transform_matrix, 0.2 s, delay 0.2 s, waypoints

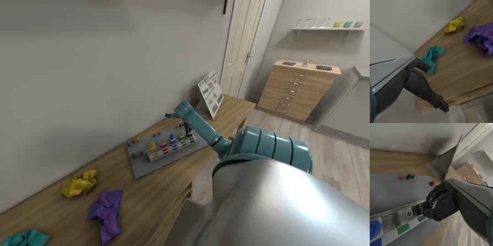R 372 -573 886, -1 0 -100, 9 -100 0, 24, tips 15 28 124, 24 67 125, 6 67 125. L 374 179 914, -6 0 -100, -100 0 6, 96, tips 15 12 123, 21 -106 124, 4 -106 125. Base. Head -60 38. Camera 114 -75 1370, 39 -68 -61, -87 -50 0
right matrix: 0.996 0.093 -0.009 0.372 0.093 -0.996 0.003 -0.573 -0.008 -0.004 -1.000 0.886; gripper: 0.024; thumb: 0.015 0.028 0.124; index: 0.024 0.067 0.125; middle: 0.006 0.067 0.125
left matrix: -0.001 -0.998 -0.062 0.374 -1.000 0.001 0.000 0.179 0.000 0.062 -0.998 0.914; gripper: 0.096; thumb: 0.015 0.012 0.123; index: 0.021 -0.106 0.124; middle: 0.004 -0.106 0.125
base: 0.000 0.000 0.000
head: -1.048 0.662

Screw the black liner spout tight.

right matrix: 0.551 0.834 -0.005 0.370 0.834 -0.551 0.000 -0.573 -0.003 -0.005 -1.000 0.886; gripper: 0.029; thumb: 0.015 0.025 0.124; index: 0.024 0.069 0.125; middle: 0.006 0.069 0.125
left matrix: -0.001 -0.998 -0.061 0.374 -1.000 0.000 0.003 0.179 -0.003 0.061 -0.998 0.914
base: 0.000 -0.001 0.000
head: -1.045 0.663
